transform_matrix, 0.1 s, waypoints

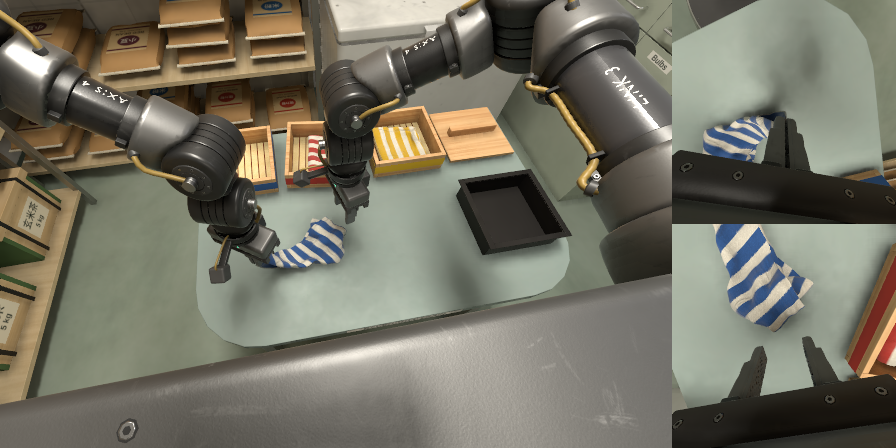R 471 -97 102, 0 0 -100, 97 25 0, 45. L 385 100 107, 0 0 -100, 56 83 0, 2. Camera 115 -12 683, 48 -9 -87, -18 -98 0
right matrix: -0.248 0.969 0.002 0.471 0.969 0.248 -0.002 -0.097 -0.002 0.001 -1.000 0.102; gripper: 0.045
left matrix: -0.828 0.561 -0.001 0.385 0.561 0.828 -0.005 0.100 -0.002 -0.004 -1.000 0.107; gripper: 0.002

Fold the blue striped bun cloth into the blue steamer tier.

right matrix: -0.203 0.979 0.002 0.478 0.979 0.203 -0.001 -0.082 -0.001 0.002 -1.000 0.096
left matrix: -0.827 0.562 -0.001 0.385 0.562 0.827 -0.005 0.100 -0.002 -0.004 -1.000 0.107; gripper: 0.000
